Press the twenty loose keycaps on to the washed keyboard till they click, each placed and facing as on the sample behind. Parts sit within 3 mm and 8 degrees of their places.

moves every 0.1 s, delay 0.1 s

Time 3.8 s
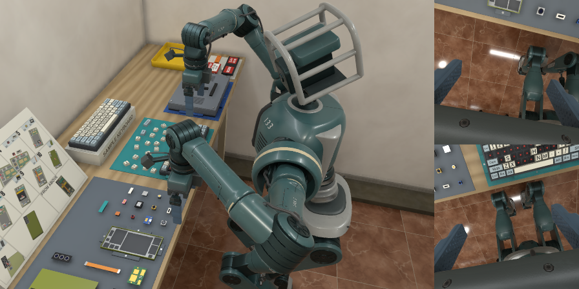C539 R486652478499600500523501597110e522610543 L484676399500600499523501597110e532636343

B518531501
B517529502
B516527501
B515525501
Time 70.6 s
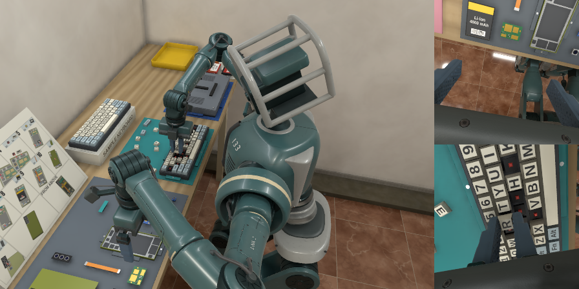C539 R471715498500600500597500477018e507642561 L463676376500600499522501598110e511636320

R500501500500500501505
hold
hold
hold
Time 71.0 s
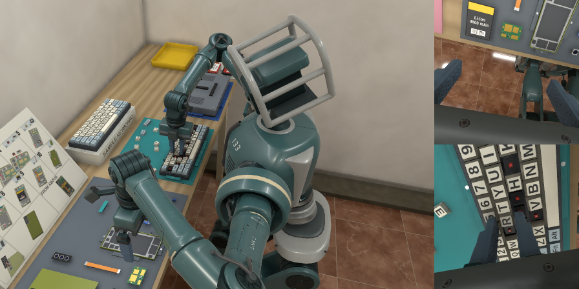C539 R471716498499600500597501477023e507642562 L463676376500600499522501598110e511636320

R500498500
R500496500500500500477
hold
hold
hold
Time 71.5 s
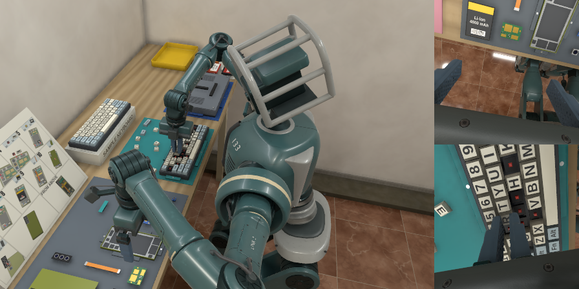C539 R471715498499600500597501477000e508641562 L463676376500600499522501598110e511636320

hold
R500503500
R500507500
R500510500
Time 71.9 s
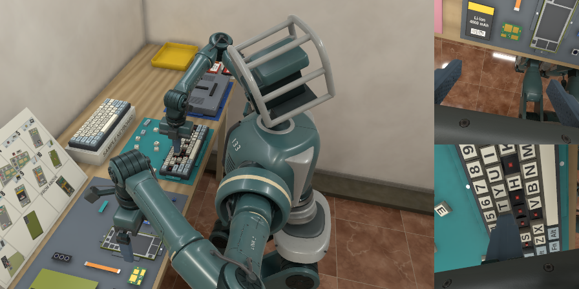C539 R471715498499600500597501477000e508642562 L463676376500600499522501598110e511636320

R500512500
R500513500e497502498
hold
hold
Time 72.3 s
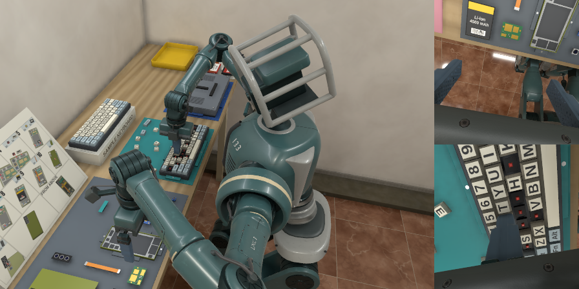C539 R471716498498600500597502477000e507641561 L463676375500600499522501598110e511636320

hold
R500503500
R499495501500500499524
R496492502
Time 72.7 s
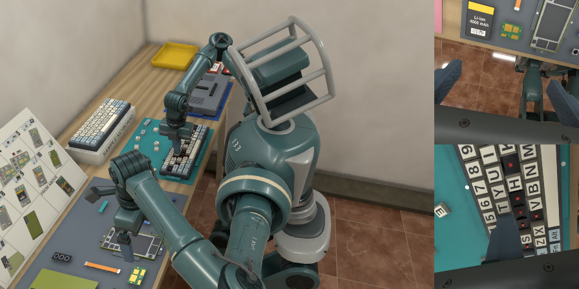C539 R471715499499600500597501477000e508641561 L463676376500600499522501598110e511636320

R491492505
R479495512499498500500
R466498520500496500500
R456499526500496500500
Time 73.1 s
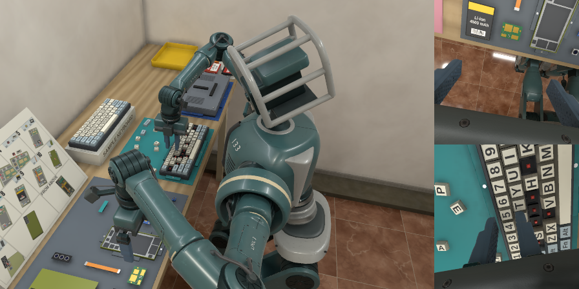C539 R463713504499600500598501480024e508642562 L463676376500600499522501598110e511636321

R452500528500495500500e492505496
R450500530500495500500e490503493
R451501529500495500500
R454506527500495501500
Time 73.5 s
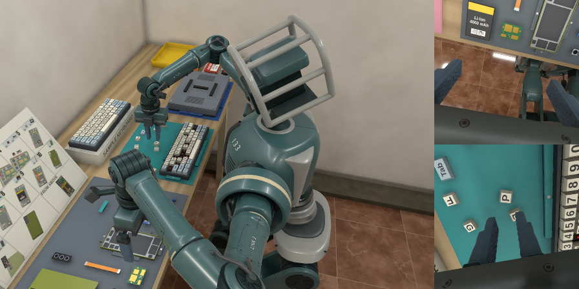C539 R443713517500600499599500486024e503644559 L463676376500600499522501598110e511636320

R459511523501496501500
R472513516501497501500
R484511509
R493506504
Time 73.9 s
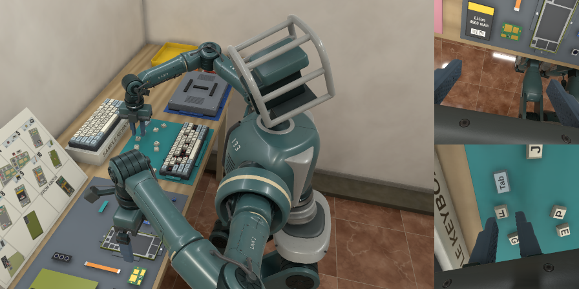C539 R431717524499600500600501491024e498649556 L463676376500600499522501598110e511636320

hold
R500500499500500500500
hold
R500501500
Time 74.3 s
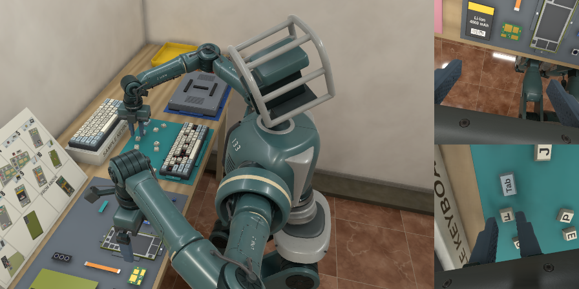C539 R430718524499600500600501491024e498649556 L463676376500600499522501598110e511636320

R500508500
R500515500
R500515500
R500509500
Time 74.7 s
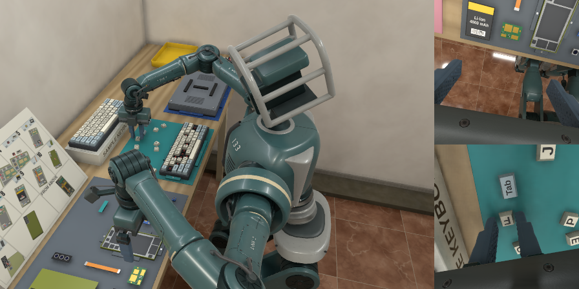C539 R430722525499600500600501491024e497651556 L463676376500600499522501598110e511636320

R500504500
R500502500500500500491
hold
hold
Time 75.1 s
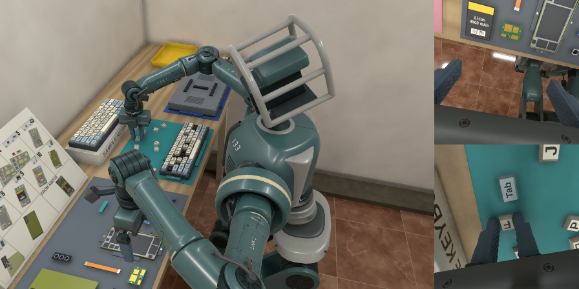C539 R430723525499600500600501491018e497652556 L463676375500600499522501598110e511636320

hold
R501500500
R502493499500501500496
R505485498500504500500
R513478493500515500500
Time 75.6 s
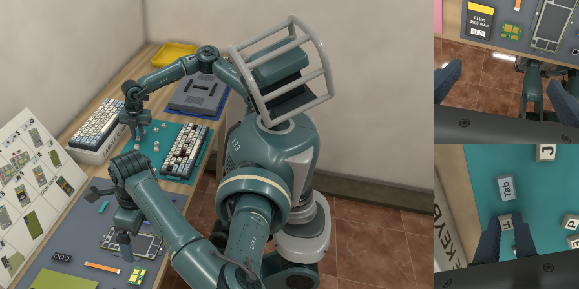C539 R431720524499600500599501489018e498650556 L463676376500600499522501598110e511636320

R525478487500527500500
R536482481500538500500e517478509
R544489477500546500500
R547495475500550499500
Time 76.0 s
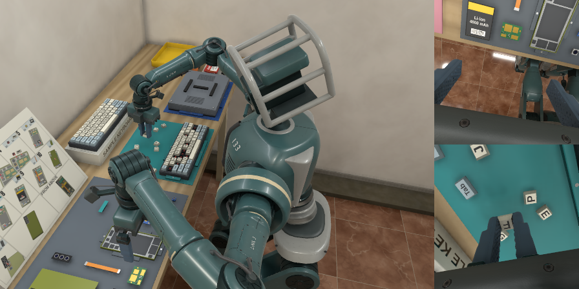C539 R445713516499600500582501442018e504642559 L463676376500600499522501598110e511636320

R548499476499551499500
R547500476499551500500
R547500476500550500500e510485501
R544500477500547499500e506484496
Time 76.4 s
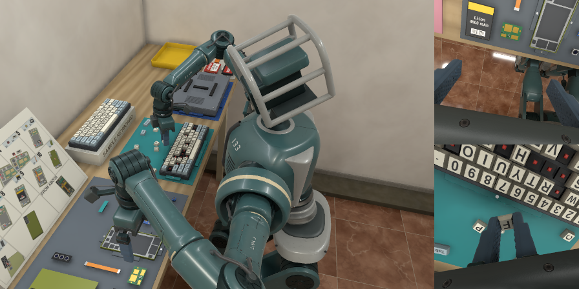C539 R464713505498600500523500403018e510637562 L463676376500600499522501598110e511636320

R539501480500542499500
R527503486500529499500
R515505492500516500500
R505504497499507500500
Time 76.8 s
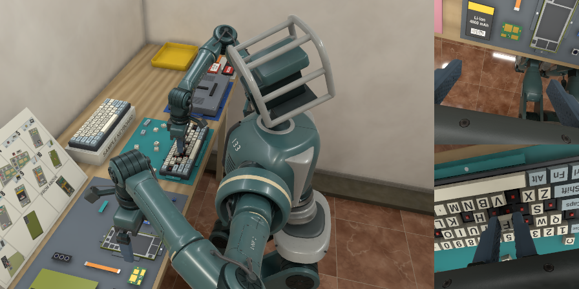C539 R476714499499600500480500402018e511634560 L463676376500600499522501598110e511636320

R501501499
hold
hold
R500503500
R500507500
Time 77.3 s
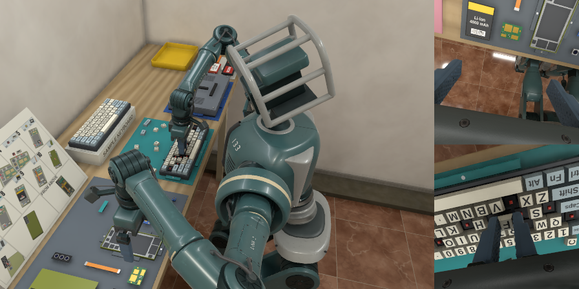C539 R476714499499600499478499403018e511634560 L463676376500600499522501598110e511636320

R500506500
R500503500501500500510
R500501500501501500505
R500500500
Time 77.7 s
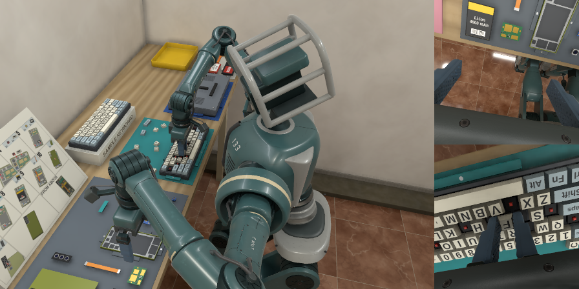C539 R476716498499600500478500403024e510634560 L463676376500600499522501598110e511636320

R500496500
R500492500
R500493500
hold
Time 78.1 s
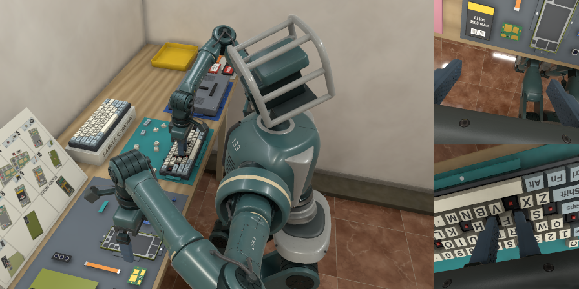C539 R476714498499600500477500403023e511634560 L463676376500600499522501598110e511636320

hold
R499500500499499500477
hold
R500500500500500500500
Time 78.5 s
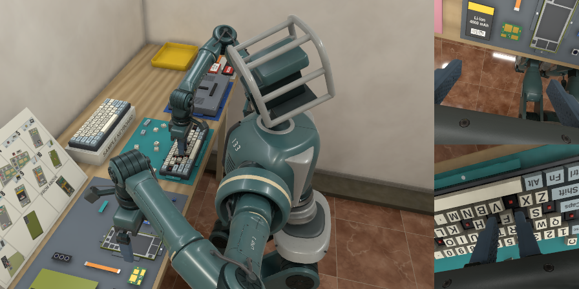C539 R476714499499600499478499403018e511634560 L463676376500600499522501598110e511636320

hold
hold
hold
R500501500
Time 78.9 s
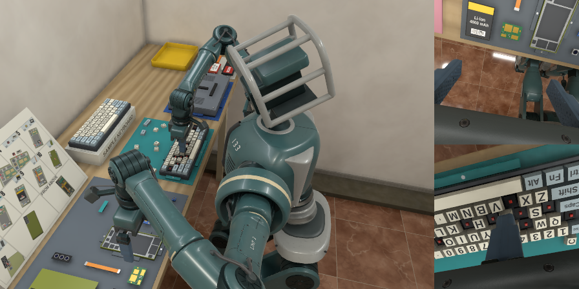C539 R476714498499600500477500403000e511634560 L463676376500600499522501598110e511636320

R500505500
R500509500
R500511500
R500511500
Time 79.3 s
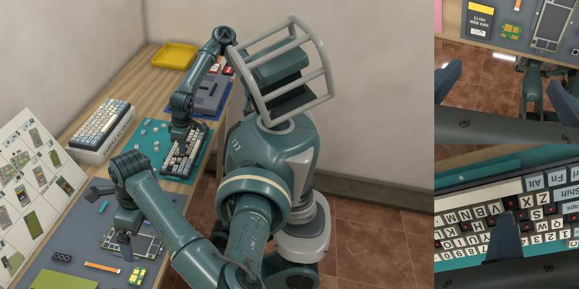C539 R476716498499600500477500403000e510635560 L463676375500600499522501598110e511636320

R501512500
hold
hold
hold
R500503500
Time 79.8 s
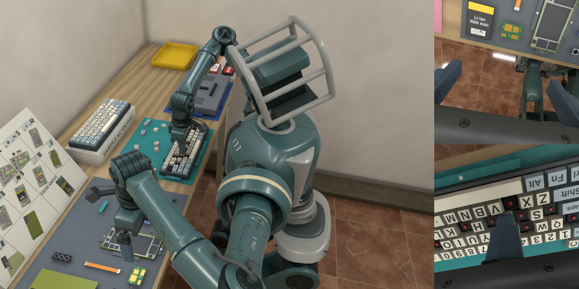C539 R476716498498600500477500403000e510635560 L463676375500600499522501598110e511636320

R500495500500500499524
R498492498
R494492494499501500500
R485496487499502500500e487493485
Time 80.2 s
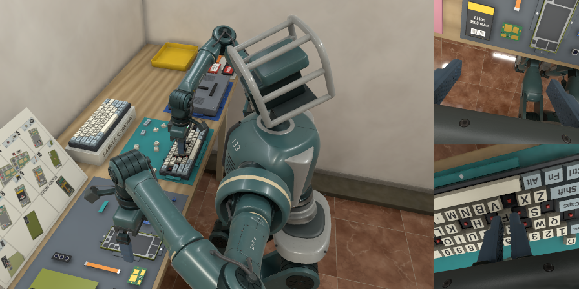C539 R475713497499600500477500403019e510634559 L463676375500600499522501598110e511636321

R475498480500504500500e478493477
R468498475500505500500
R466499473500505500500
R466500473500504500500
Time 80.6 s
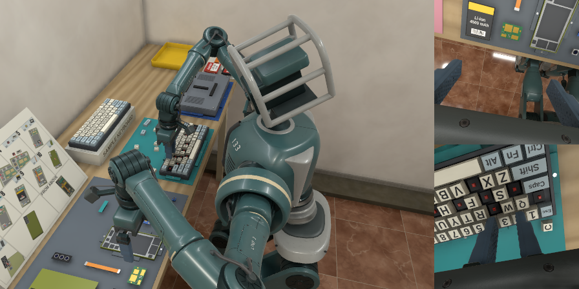C539 R463713488500600500471500404024e499633549 L463676376500600499522501598110e511635320

R469501474500504501500
R477506481500503501500
R486510488500502501500
R493512495
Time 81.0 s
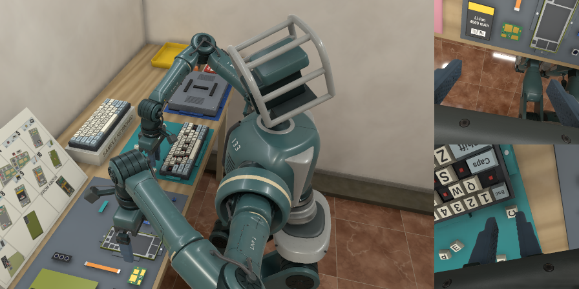C539 R452715480500600500467500406024e491635540 L463676376500600499522501598110e511635320

R498511498
R500507500
hold
hold
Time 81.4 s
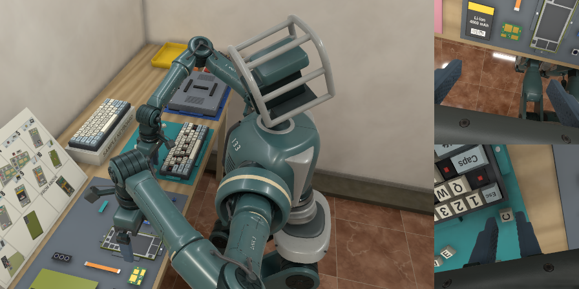C539 R452718480499600500467500406024e490636539 L463676376500600499522501598110e511636320

R500508501
R500516501
R500515500
R500509499
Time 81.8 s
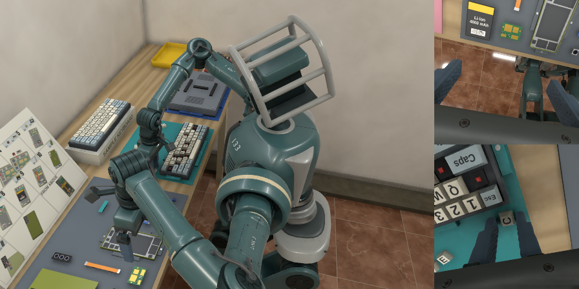C539 R452722480499600500467500406024e489639539 L463676376500600499522501598110e511636320

R500504500
R500502500500501500491
hold
hold
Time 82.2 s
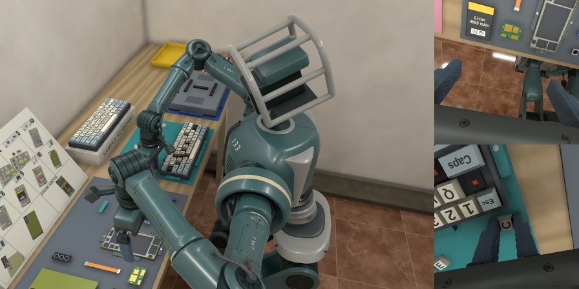C539 R452723480499600500466500406018e488639539 L463676376500600499522501598110e511636320

hold
R500499501
R500493501500500500496
R500485500
R500479500500499500500
R502478501500496499500
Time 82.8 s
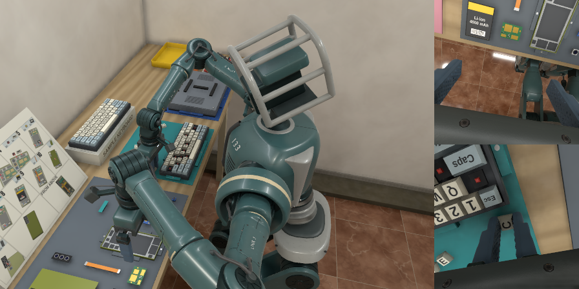C539 R452719480499600500466500406018e490637539 L463676376500600499522501598110e511636320

R507483504500487500500
R514489508500476500500e510495512
R521495512500463500500e513498518
R526498515500455499500e515501523
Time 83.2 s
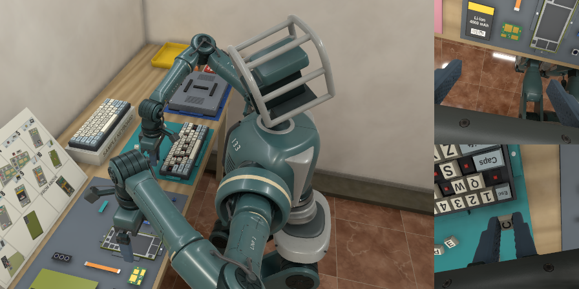C539 R456713482499600500490500400018e494635544 L463676376500600499522501598110e511636320

R529500516500451499500
R529500517500449500500
R529500517500449500500
R528500516500450500500
